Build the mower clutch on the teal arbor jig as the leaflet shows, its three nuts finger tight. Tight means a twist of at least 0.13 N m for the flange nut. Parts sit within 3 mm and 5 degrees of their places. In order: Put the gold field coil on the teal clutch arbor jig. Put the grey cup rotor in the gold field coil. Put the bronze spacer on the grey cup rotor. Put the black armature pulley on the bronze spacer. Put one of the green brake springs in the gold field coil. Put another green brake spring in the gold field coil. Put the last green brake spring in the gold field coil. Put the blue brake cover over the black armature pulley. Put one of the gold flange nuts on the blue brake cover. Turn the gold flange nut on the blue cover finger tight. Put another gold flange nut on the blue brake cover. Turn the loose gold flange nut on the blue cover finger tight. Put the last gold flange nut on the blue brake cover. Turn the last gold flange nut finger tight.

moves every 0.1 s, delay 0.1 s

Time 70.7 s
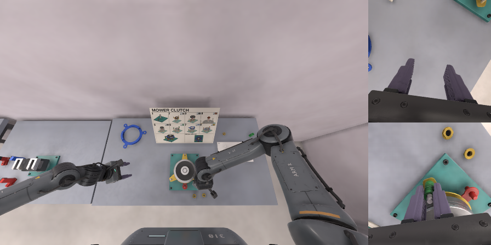C567 R523708242500600500438500421018e582606276 L422688255533594512533500406055e355572212 E500567

hold
hold
hold
R500500500500500500510
R500500500500500500507
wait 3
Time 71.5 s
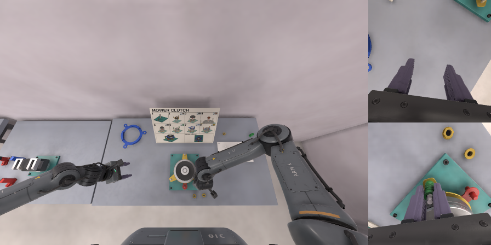C567 R523708242500600500438500421028e582606276 L422688255533594512533500406055e355572212 E500567

hold
R499498500
R499486500
R501473501500500500511
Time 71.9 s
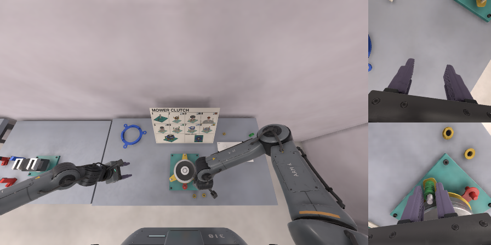C567 R523708242500600500438500421025e582606276 L422688255533594512533500406055e355572212 E500567

R507471505
R512477510
R523488517
R532497525e540479494
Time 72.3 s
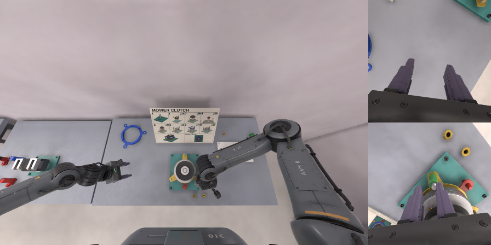C567 R527696245500600500438500421025e590597278 L422688255533594512533500406055e355572212 E500567

R538502530e544478489
R539504531e544480484
R538504530e540482482
R539504530
